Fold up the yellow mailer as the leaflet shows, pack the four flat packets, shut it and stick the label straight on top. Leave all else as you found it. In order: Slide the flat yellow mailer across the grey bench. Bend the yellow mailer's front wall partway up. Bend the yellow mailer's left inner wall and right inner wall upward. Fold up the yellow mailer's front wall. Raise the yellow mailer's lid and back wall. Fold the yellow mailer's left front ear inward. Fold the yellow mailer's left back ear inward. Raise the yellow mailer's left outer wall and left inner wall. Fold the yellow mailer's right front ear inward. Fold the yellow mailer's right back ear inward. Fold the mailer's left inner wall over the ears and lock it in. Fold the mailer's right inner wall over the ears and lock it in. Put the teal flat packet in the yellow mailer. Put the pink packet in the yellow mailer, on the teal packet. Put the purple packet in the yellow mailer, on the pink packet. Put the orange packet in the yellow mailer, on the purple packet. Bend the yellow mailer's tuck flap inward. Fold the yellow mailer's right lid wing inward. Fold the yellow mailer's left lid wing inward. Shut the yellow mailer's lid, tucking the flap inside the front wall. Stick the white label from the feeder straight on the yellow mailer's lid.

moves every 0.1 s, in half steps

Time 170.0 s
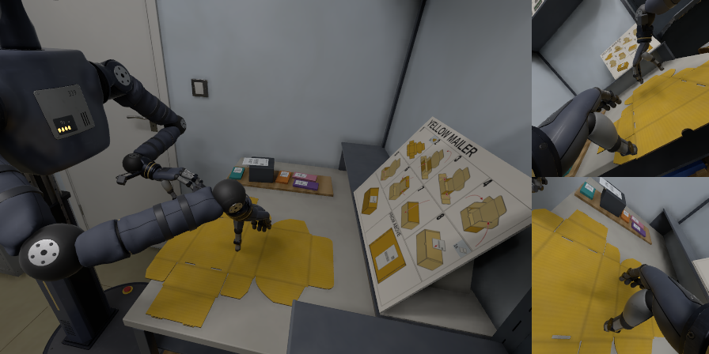C528 R485624386500600500548500588085t515497625i521597626m504597626r488597622l472597606e409585329 L432622431560578485424562519085t515504625i521403626m504403625r488403622l472403606e398587523

B489500481
R508506504 L508504504
R512508506 L511506505
hold
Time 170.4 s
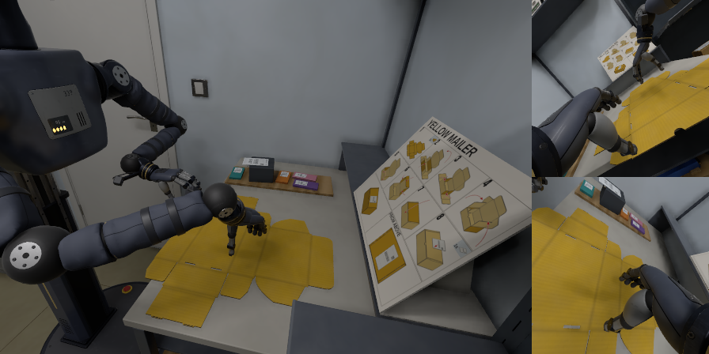C528 R484625384500600500550500587085t515497625i521597626m504597626r488597622l472597606e403586328 L432622430560579484424562520085t515504625i521403626m504403625r488403622l472403606e399587522

hold
L493496498
hold
hold
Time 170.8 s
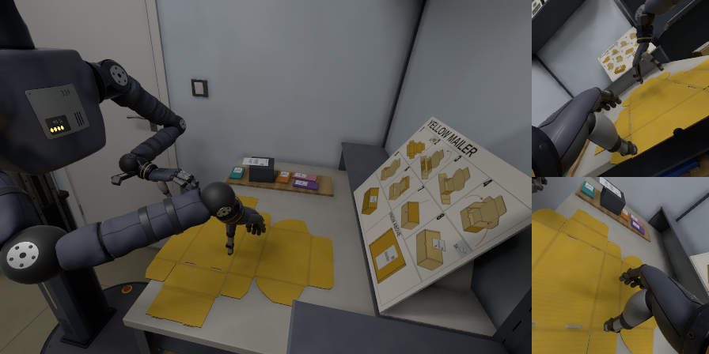C528 R483624384500600500550500587085t515497625i521597626m504597626r488597622l472597606e404585328 L431622430560579484424562520085t515504625i521403626m504403625r488403622l472403606e399587522

hold
hold
R505518506500496500500 L499524498499498498500
R514540512500494500500 L500552500499494496500
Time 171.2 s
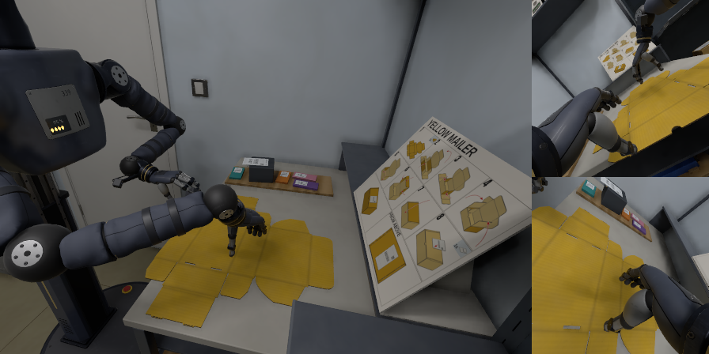C528 R484627385500600500548500588085t515497625i521597626m504597626r488597622l472597606e404585329 L431625430561578484424563519085t515504625i521403626m504403625r488403622l472403606e398588521

R520554517500492500500 L504566502499494496500
R522556516500492500500 L507564500500494497500
R514550512499494498500 L510548497499496498500e501516482
R505540504 L513528498
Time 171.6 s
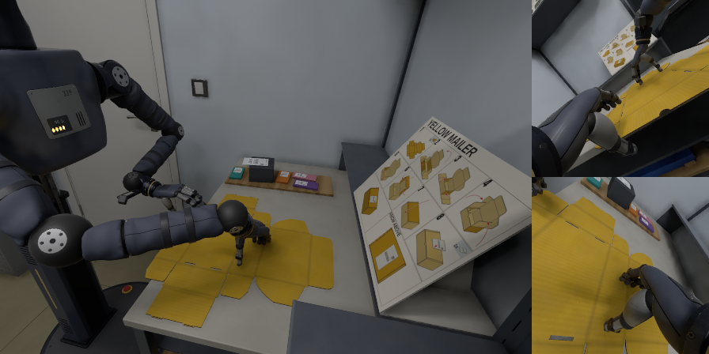C528 R488637387500600500544500590085t515497625i521597626m504597626r488597622l472597606e407586336 L433637430563577486425564516085t515504625i521403626m504403625r488403622l472403606e396593517

R500532500 L518514497
R500524500 L518508497
R498522497 L512504496
R498522497
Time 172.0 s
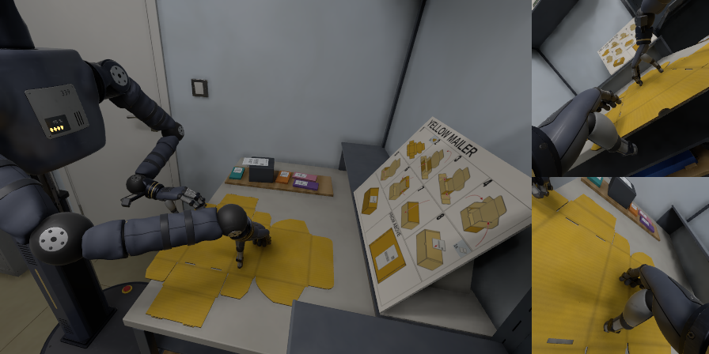C528 R489640388502600500544499590085t515496625i521597626m505595625r488597622l472597606e407586338 L435639429563576486425565516085t515504625i521403626m504403625r488403622l472403606e398593516

Rm499502501
Rt501501500m499503501
hold
Rm499504501
L506502501
Rt501502500i500500499 L507502500
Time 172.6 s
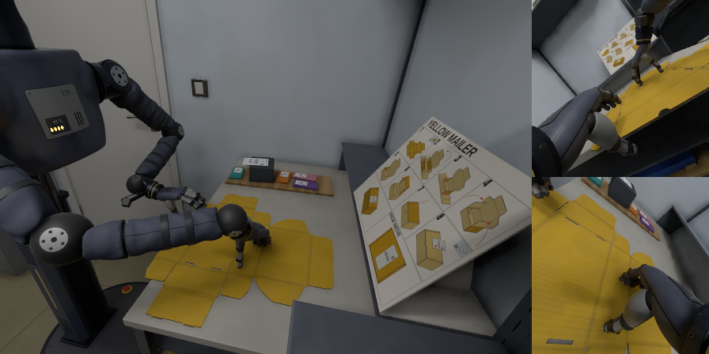C528 R489640388502600500544499590085t515496624i521597626m504595625r488597622l472597606e407586338 L436639429563576486425565516085t515504625i521403626m504403625r488403622l472403606e398593516

Rm498505501
hold
L503500500
Rm498506502
L512500499
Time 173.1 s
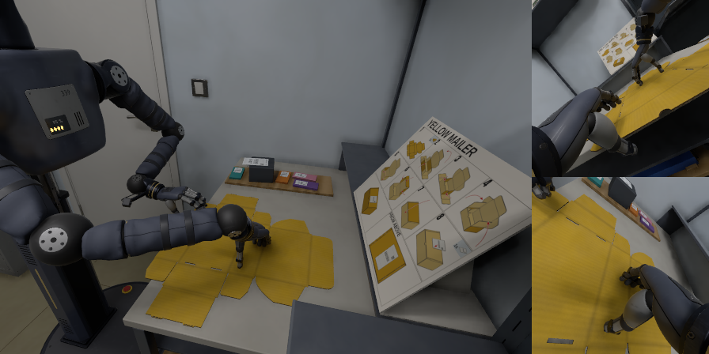C528 R488640388502600501543499590085t514496624i521597625m504595625r488597622l472597606e407586338 L436639429563576486425565516085t515504625i521403626m504403625r488403622l472403606e398593516

Rt502502501 L528500494
Rt502502501 L535496494
Rm499507501 L524490495500500500500
L512474499500500497500
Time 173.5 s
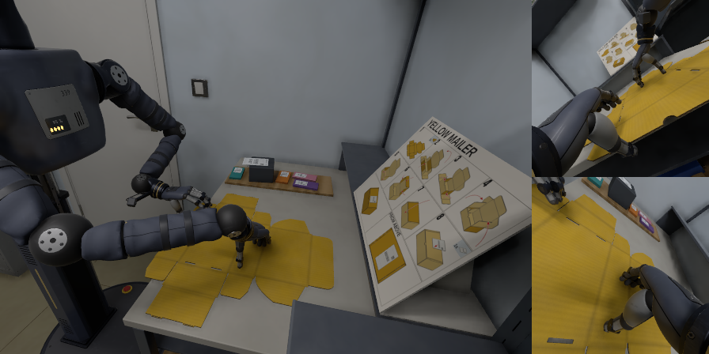C528 R488640388502600501543498590085t515497624i521597625m504595625r488597622l472597606e407586338 L441637428563576486426565516088t515506624i521403626m504403625r488403622l472403606e400592516

L507454500499498496500t500497500e509490506
L512434499498498491500e513486508
L518412497497500490500t500496500e515482511
Rm498508500 L524398495497500490500e520480510
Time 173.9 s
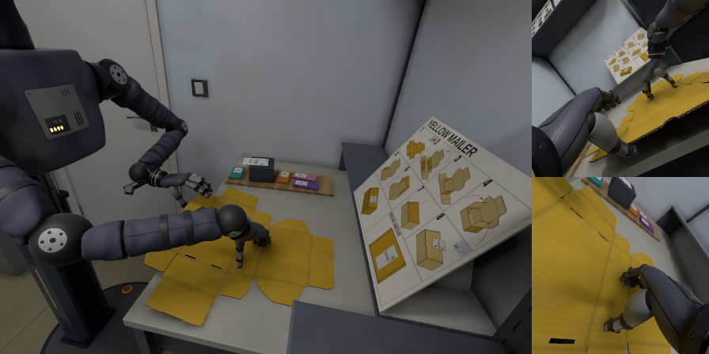C528 R488640388502600501544498590085t515497625i521597625m504596626r488597622l472597606e407586338 L443620428568572486430570515086t515504624i521403626m504403625r488403622l472403606e402589518

L535396494497500490500t501496501e525478507
L547402490497500490500e530478500
L561406488498500491500e538476494
Rm499507501 L565416487498500491500t500497501e541476492
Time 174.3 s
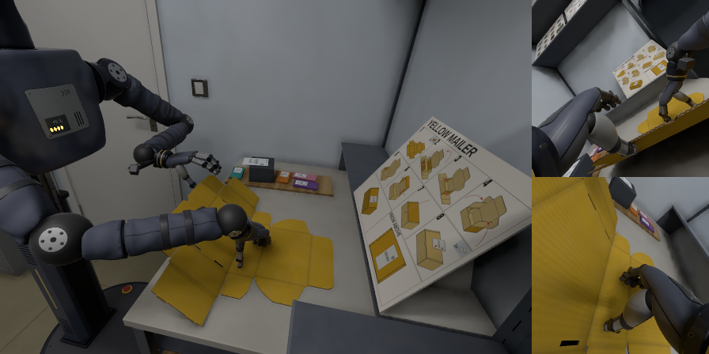C528 R488640388502600500544499590085t515497625i521597625m504597625r488597622l472597606e407586338 L451601426573567485434574514086t515504624i521403626m504403625r488403622l472403606e409584518

L562430487498500494500e537478490
Rt502501500 L543458491498500497500e524484492
L516492498
L486532505501500502500
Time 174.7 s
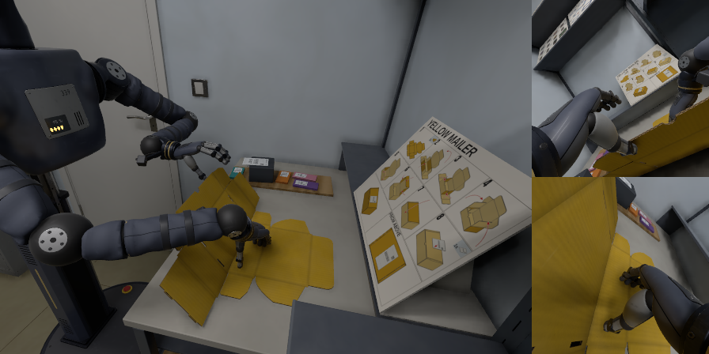C528 R489640388502600501544499590085t515497624i521597625m504597625r488597622l472597606e407586338 L459592424575565484437576513085t515503625i521403626m504403625r488403622l472403606e414581517

L460568510502500506500t500497500
L445586513503500510500
L439586515502500513500e463522507
L441576518502500516500e468514511
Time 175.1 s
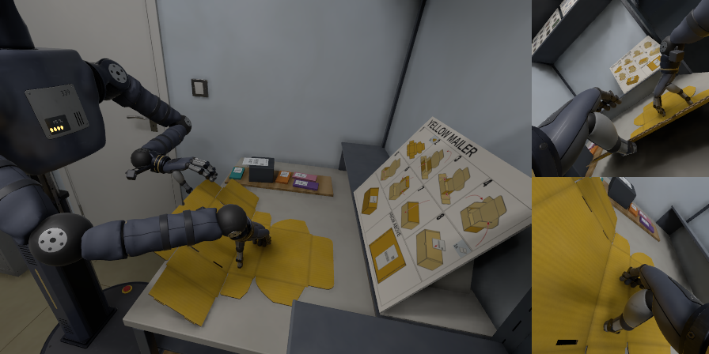C528 R489640388502600501544498590086t515497624i521597625m504597625r488597622l472597606e407586338 L446609427569571485431571515083t515501625i521403626m504403625r488403622l472403606e406586518

Rm499507500 L443566524504500522500e470504517
L452552530505500524500t500501500e475492523
L469538535505500521500t500502500
R494496495m499506500 L487524539507506517500
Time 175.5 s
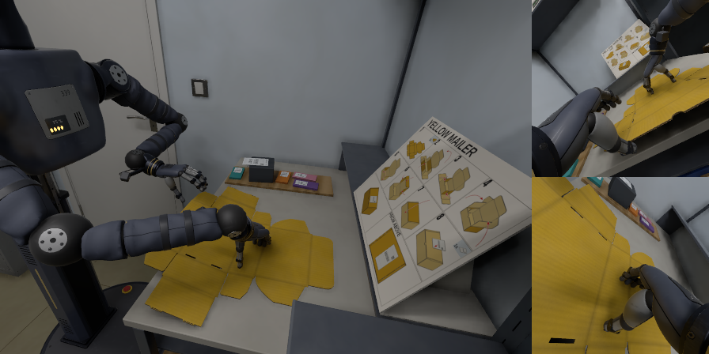C528 R488640388502600500544499590086t515497624i521597625m504598625r488597622l472597606e407586338 L436620434558581488421559517084t515502625i521403626m504403625r488403622l472403606e400585523

R486450488 L505508544510516507500
R480414480t499500500m500501500 L515498551514530499500t500501500
R469410471502500499500t499499500m501495500 L513492558518544494500
R449432461504498492500m501494500 L509490560522552489500
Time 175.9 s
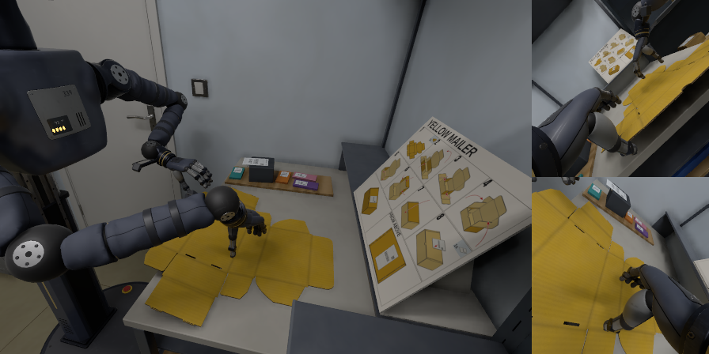C528 R484626384501600500544499590087t516497624i521597625m503601625r488597622l472597606e404586329 L439620444555582484427556539085t515503625i521403626m504403625r488403622l472403606e397565537

R428456449509498478500 L507492557524554485500
R408470436514498465500 L506496548520552483500
R389474430517496455500 L504502536517546483500
R377474431518498450500 L505508526515542479500
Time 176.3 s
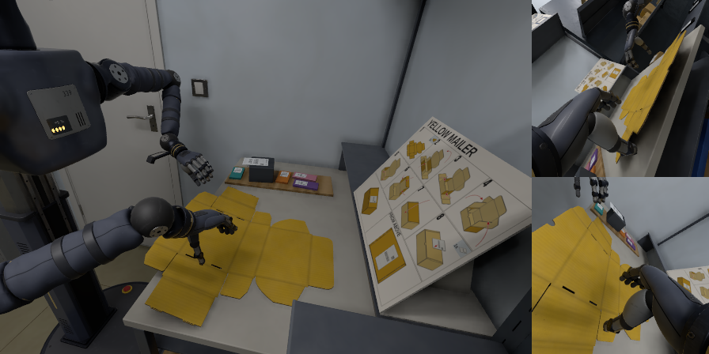C528 R463617369530595511538478590086t516497624i521597625m504597625r488597622l472597606e379593308 L440619455558577474459555573085t515503625i521403626m504403625r488403622l472403606e390544545

R375478438518500450500 L510516520512540476500
R383484449514500455500e322458423 L515520517511536477500
R402498465510500463500e358440438 L515520514506528481500
R418508476509500468500e388442458 L514520509504524485500
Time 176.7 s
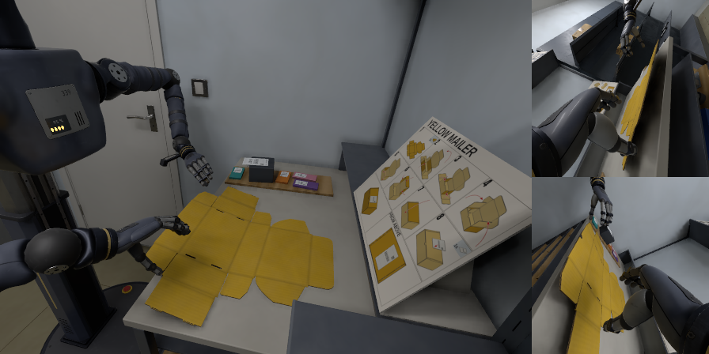C528 R440614360558579519528458586086t516497624i521597625m504597625r488597622l472597606e342586292 L443622458562570464488554583085t515503625i521403626m504403625r488403622l472403606e390542545

R424514481507500472500e398460483 L515518507502522486500
R432524485505502474500e396498524 L516518508501522484500
R444542491504506472500 L515522511500524480500
R459558495505508476500 L514520509500522483500
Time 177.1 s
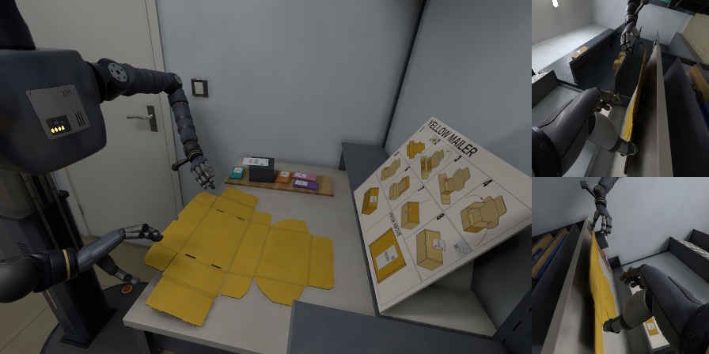C528 R428618358571567522521450584086t516497624i521597625m504597625r488597622l472597606e319586297 L446626459564563455507553584085t515503625i521403626m504403625r488403622l472403606e392546544

R474566499503508483500 L510514507500514490500
R487552499500506490500 L505508504
R497526500 L501504502500502500500
L499500498
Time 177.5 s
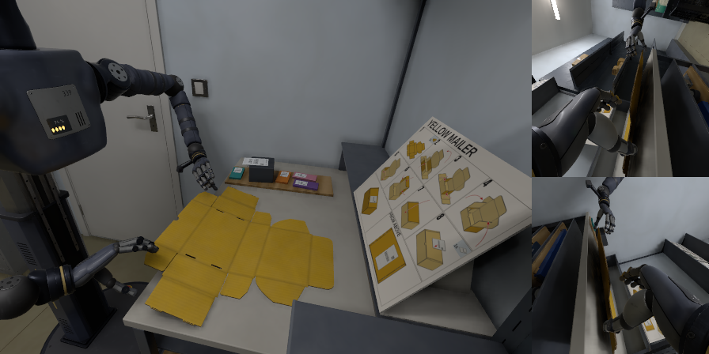C528 R425627358578560519520447583086t516497624i521597625m504597625r488597622l472597606e309595313 L447628460563560451515553583085t515503625i521403626m504403625r488403622l472403606e394548543

hold
hold
hold
hold
hold
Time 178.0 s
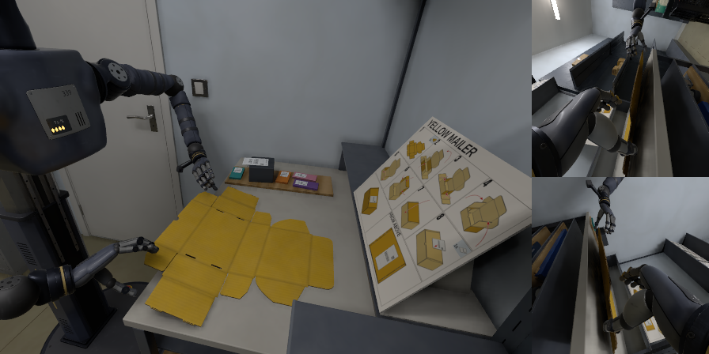C528 R425628358578560519520447583086t516497624i521597625m504597625r488597622l472597606e309595313 L447628460563560451515553583085t515503625i521403626m504403625r488403622l472403606e394548543

L500498500
hold
hold
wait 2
L499500498e510494497
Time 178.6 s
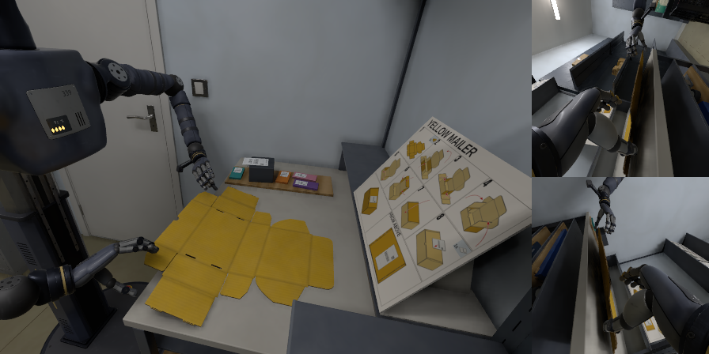C528 R425628358578560519520447583086t516497624i521597625m504597625r488597622l472597606e309595313 L447628460563560451515553583085t515503625i521403626m504403625r488403622l472403606e394548543

Le515492497
hold
Le510494497
L498500501
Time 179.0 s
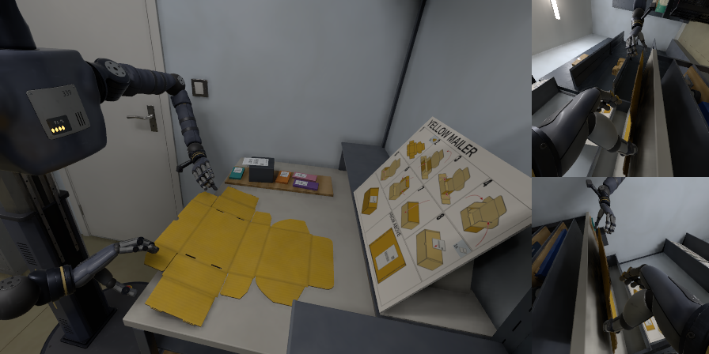C528 R425628358578560519520447583086t516497624i521597625m504597625r488597622l472597606e309595313 L447628460563560451515553583085t515503625i521403626m504403625r488403622l472403606e396547543

Le515490497
hold
Le518492494
Le518490494
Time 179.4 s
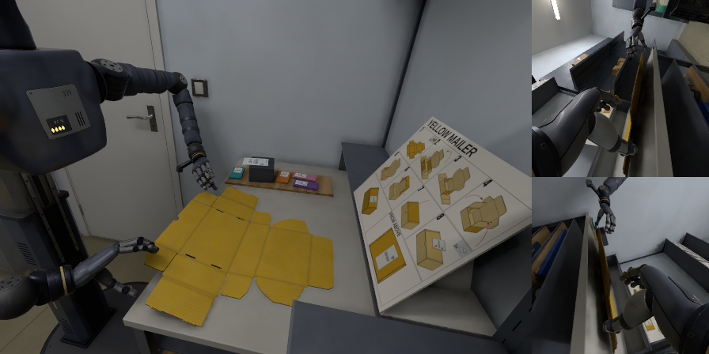C528 R425628358578560519520447583086t516497624i521597625m504597625r488597622l472597606e309595313 L447628460563560451515553583085t515503625i521403626m504403625r488403622l472403606e399545542

Le520490493
Le520490493
hold
hold
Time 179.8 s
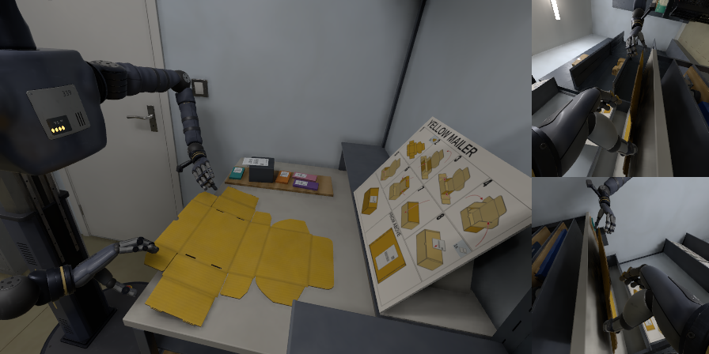C528 R425628358578560519520447583086t516497624i521597625m504597625r488597622l472597606e309595313 L447628460563560451515553583085t515503625i521403626m504403625r488403622l472403606e403543541

hold
R510518497 L513518498
R525534497 L528534497
R538530494e535522507 L540530493502500499500e530526480
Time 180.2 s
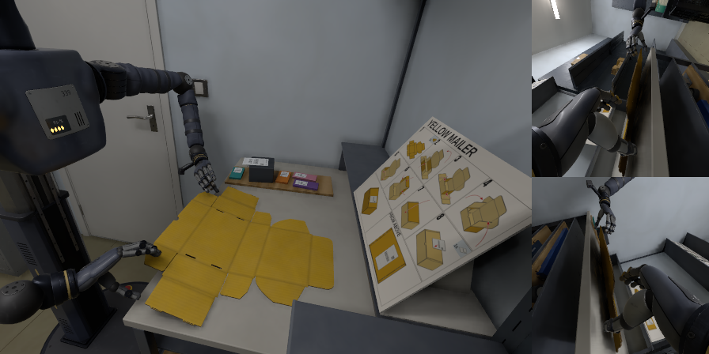C528 R426630357578560519520447583086t516497624i521597625m504597625r488597622l472597606e312598315 L449630460563560451515553583085t515503625i521403626m504403625r488403622l472403606e407545538

R544516492e542514494 L546516488e516522488
R544508492498500501500 L543508488504500499500e510518490
R541506495494500502500 L538506487506500498500e513510491
R527510500487500502500 L523510488510500497500e510508493
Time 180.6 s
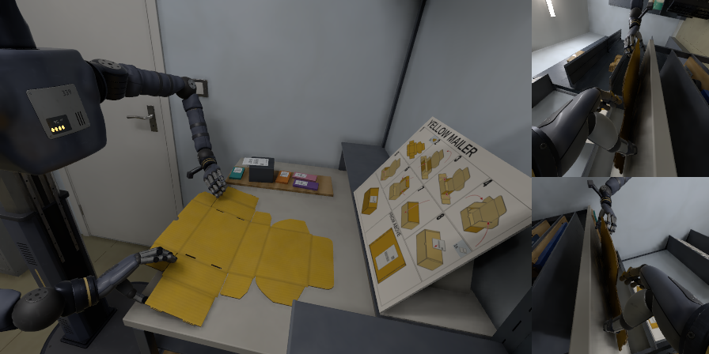C528 R436634356577560519520448583086t516497624i521597625m504597625r488597622l472597606e321600312 L458634458563561452515551584085t515503625i521403626m504403625r488403622l472403606e410549536

R512518506484500505500 L511516487518500497500
R504522509479500505500 L498522491522498496500
R502526509476500508500e534468448 L497522492525498497500
R500526507474500509500t506498500e535468450 L498526494528500497500t505502500
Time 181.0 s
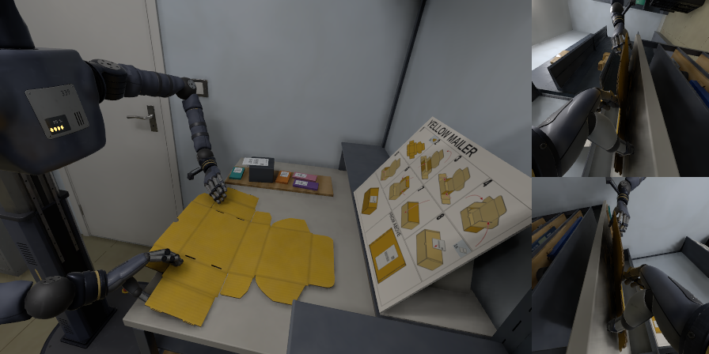C528 R438637357575566508522464591083t509499624i521597625m504597625r488597622l472597606e327596303 L460637455566565462516536592083t509501624i521403626m504403625r488403622l472403606e411549535

R500524507476500508500t509497500 L499524496526500498500t508503500
R500516507480500507500t511495500i500499501 L499516498522500499500t510503500
R502510506485500506500t513493500 L500510500519500499500t512504500
R501506504485500506500t514493500 L497506500516500498500t512505500
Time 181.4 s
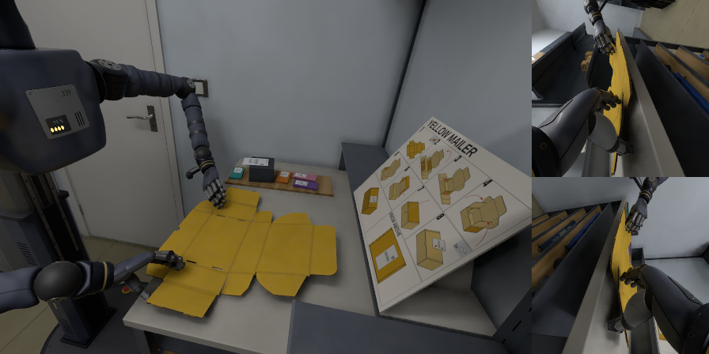C528 R439639358573568496523481595082t509500624i521597626m504597625r488597622l472597606e329597304 L460639455568569475517519597082t510500625i521403626m504403625r488403622l472403606e409549536

R497504502485500506500t514493499 L496504501516500498500t512506499
R496504501485500506500 L496502501517500500500t511505499
R497502502485500506500t510496499i501499500 L497500500517498500500t509504499e483508507
R497502502485500506500 L496498498516500498500
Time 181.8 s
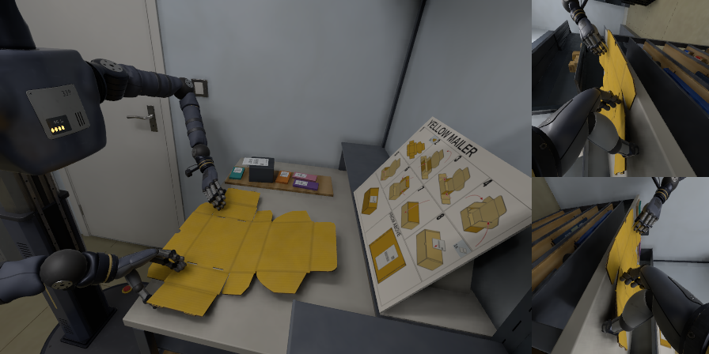C528 R438639358571570487524494597089t519494624i520597626m504597625r488597622l472597606e329601309 L460639455569570484517506598088t520505624i521402625m504403625r488403622l472403606e406551538

R498500504485500506500t504499500 L496496495515500497500t503501500i501502500e500500500
R500498503485502506500t500501501i502499500 L498494494515500497500t499499500
R500496503484500505500t498502501i503499500 L498494494516500498500t497499501e523484491
R500496503482500506500t497503501 L499496496516502498500t495498501
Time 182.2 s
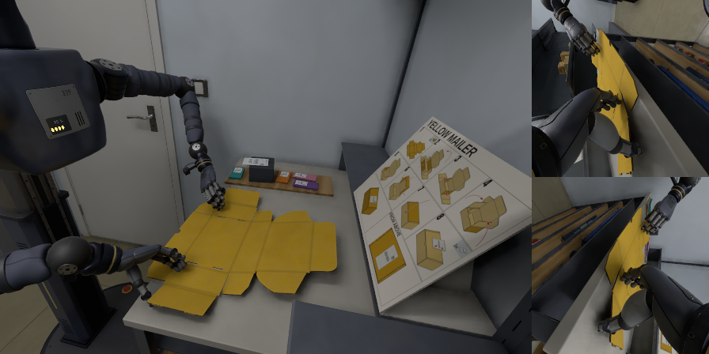C528 R438638358568570480524503597090t524492624i519597625m504597625r488597622l472597606e330603313 L459638454571570491517496599088t524507623i520403625m504403625r488403622l472403606e408549537

R500498503482500506500t495503501i504498501 L500496497518502497500t494497501i502500500
R500498503482500506500t494504501 L500496497518500497500t493496501
R500498503482500506500t492504501 L500498497518500497500t492495500i503500500e528484484
R500500503483500507500t491503501i503498501 L500498497519500499500t491495500i504501500
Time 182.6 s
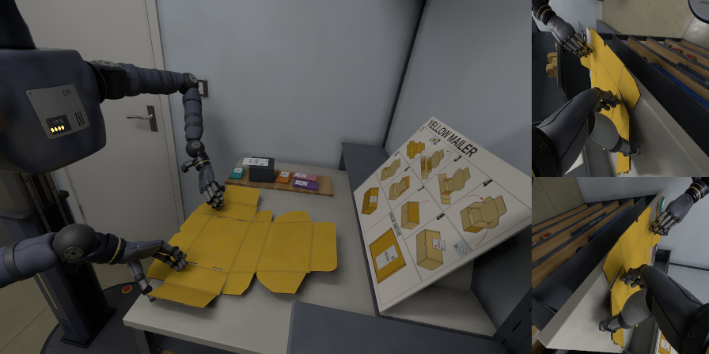C528 R438636359566569471525517596088t522495625i519598625m504597625r488597622l472597606e332606317 L459636454572569500516483597087t520505624i519403625m504403625r488403622l472403606e414545534

R501500504479498508500t493507501i502496501m500498500 L502496496523500498500t491496500e533482481
R503494510458498514500t494512501i502493501m500497500 L503492488542500494500t491497500e556484461
R506488518434498519500t495517501i503491501m500496500 L500488480565502490500t492497500i505502501e582496430
R510488520433500520500m500497500 L499490481570502491500t492498500e584510418
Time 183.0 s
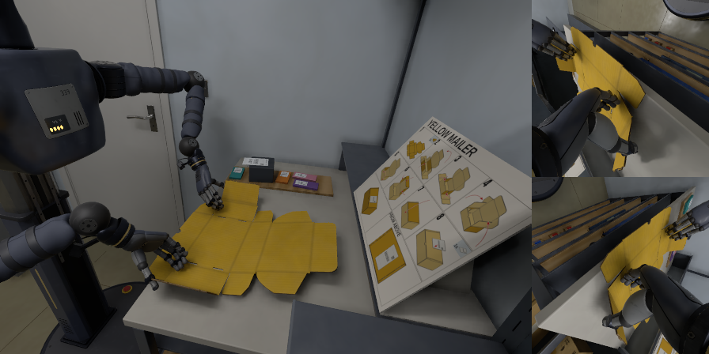C528 R438634361562562453522544587075t520505626i517594626m504594625r488597622l472597606e341611325 L458633452576562518514456589083t517502625i518404625m504403625r488403622l472403606e425542526

R509490516441500518500t496505500m500498500r500492500l500495502 L501494484561500492500t492499500e570524419
R505488506468500511500t496498499i503499500m500498500r500491500l500493503 L501492494i506501501e529522461
R498486494501500502500t496495499r500492500l500493503 L500488507501500502500t495500499i506500501e481508521
R492492486528500494500t497495499i501503499r500496500 L499494518472500506500t497500499i505498500e445494563
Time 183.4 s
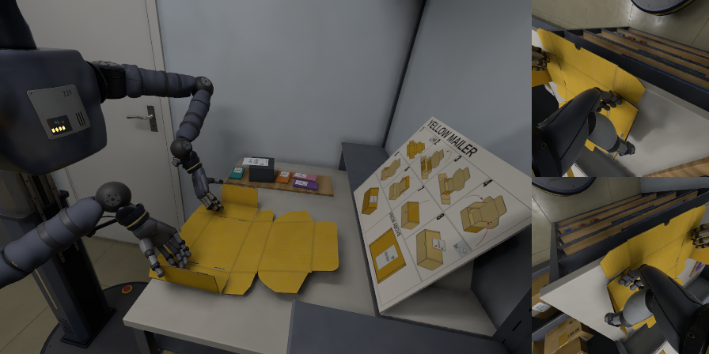C528 R439631362558555439519563575067t517508626i520588626m504592625r488589622l472591609e350613330 L458630451577555532513437576082t511501625i523405626m504403625r488403622l472403606e430546520

R487502482546500488500i501501499m500499500r500497500l500497501 L499502523453500507500t499501499
R485510479558500485500t498494499i500504499m500502500r500503500l501500500 L499508523442500508500t501501500
R485516479563500484500t499491499i500508500m500506500r500510500l500509497 L498514524435500510500t502500500
R483510483552500487500i500507500r500510500e424464454 L488512521445502510500t502500501
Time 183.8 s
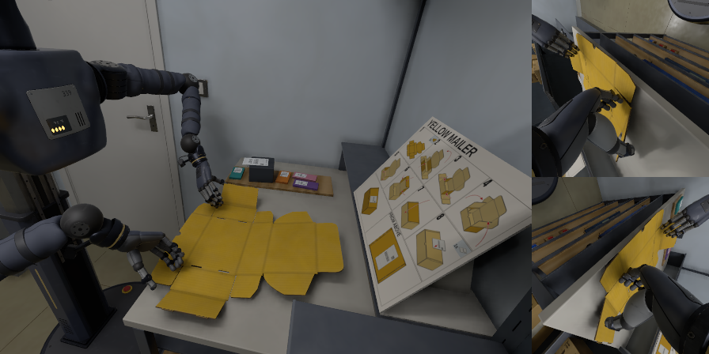C528 R436633359564568465523526594078t515501625i521593625m504594625r488591622l473591609e334607319 L458632454573568506516474595084t511503624i526404626m504403625r488403622l472403606e411545536

R478502491536500491500t500496500 L480504517463502507500t503500501i499500500
R476498498527500493500 L479496513472500503500t503501500i496500500
R476496501521500495500 L478494511478500504500i495500500
R476492501515500497500 L475494511485500503500e465500513
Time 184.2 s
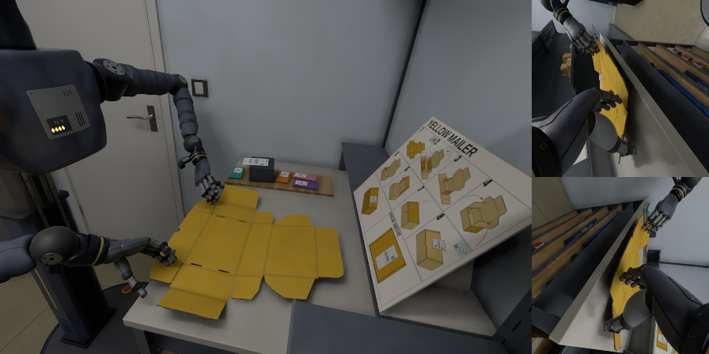C528 R432633358568571480524505597086t515497624i521597625m504597625r488597622l472596607e323601313 L454632457570570491517496598085t514503624i523404626m504403625r488403622l472403606e398547542

R475490503512500496500 L478490507488500501500t501500500e473494510
R478490504509500496500 L479488505488500501500e474494509
R478490504509500496500 L478492507490500503500e475490511
R484494502 L485494503e485494506
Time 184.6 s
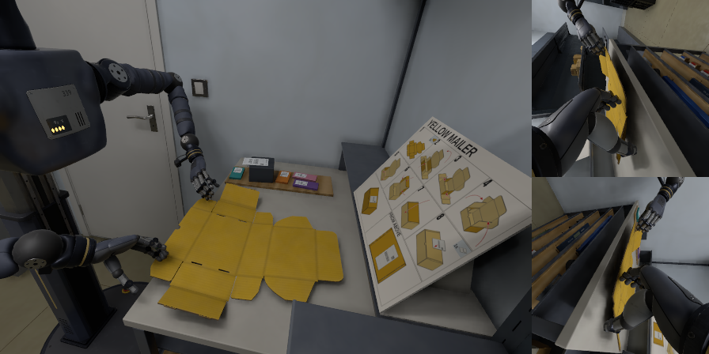C528 R427630359570570487524494597085t515497625i521597625m504597625r488597622l472596607e317597310 L448630458569571484517506598085t515503624i521404626m504403625r488403622l472403606e392546544

R493498500503500500500 L494496502
R500500500
hold
hold
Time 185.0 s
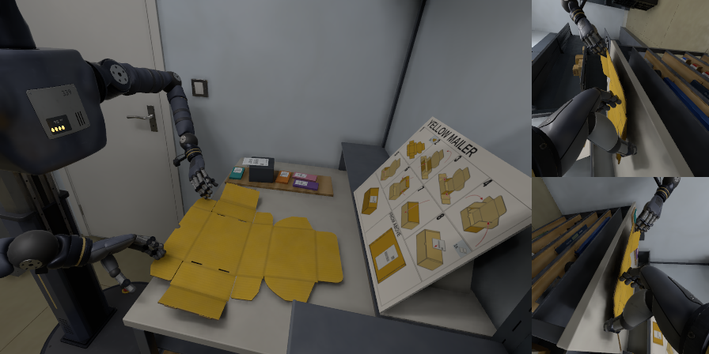C528 R426630360570571488524493597085t515497625i521597625m504597625r488597622l472596607e316596309 L447630459569570483517507598085t515503624i521404626m504403625r488403622l472403606e391545545

hold
hold
hold
R516490505499500506500t500502500i500498500r500499500l500501500 L497496490494492505500
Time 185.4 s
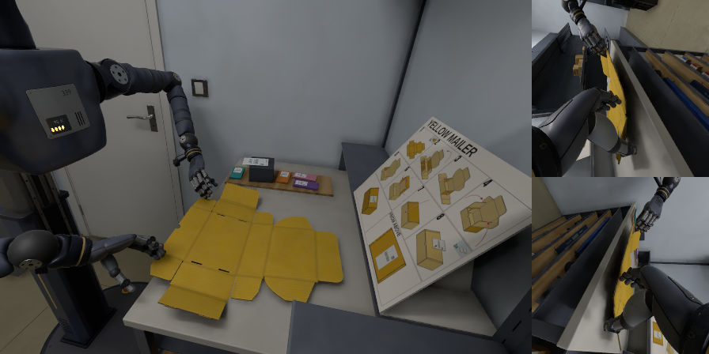C528 R426630360570571488524493597085t515497625i521597625m504597625r488597622l472596607e316596309 L447630459569570483517507598085t515503624i521404626m504403625r488403622l472403606e391545545

R532480509499498513500t500506501i500496501m500498500 L491492482492484509500
R537476510500498517500t500502500i500499500m500499500 L490492480491482512500
R539478509500500517500t500499500i500501500 L490492480492482513500
R551472515501500522500t500499500i500501500r500499500l500499500e592536527 L485490473487474517500
